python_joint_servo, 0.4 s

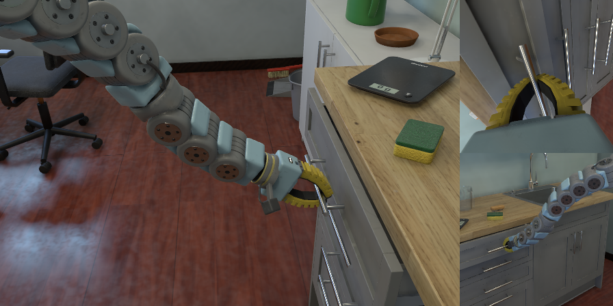R joints 8 21 19 -10 -119 -10 73, 463 -579 27, 3 -87 -50, -1 50 -87, 0. Torso joints 352. Base. Camera -261 -378 601, 84 -1 -54, -3 -100 -3
arm.servo_j([0.148, 0.371, 0.329, -0.180, -2.075, -0.181, 1.280])
arm.gripper.move(0.000)
torso.move(0.352)
base.move(0.000, 0.000, 0.000)

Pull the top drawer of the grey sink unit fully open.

arm.servo_j([0.098, 0.374, 0.344, -0.196, -2.116, -0.188, 1.346])
torso.move(0.354)
